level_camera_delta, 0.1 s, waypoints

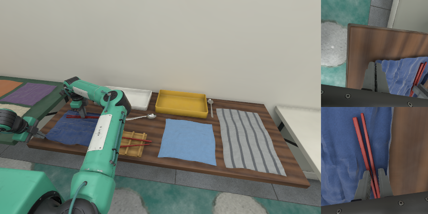R -442 677 762, 0 100 0, 3 0 100, 16. L -588 670 580, 15 91 40, 13 -42 90, 2. Base. Camera 698, 2 62 78, 100 -4 0

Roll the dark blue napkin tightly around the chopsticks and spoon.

R500500500500500500500 L500499500501500500499 B500501500
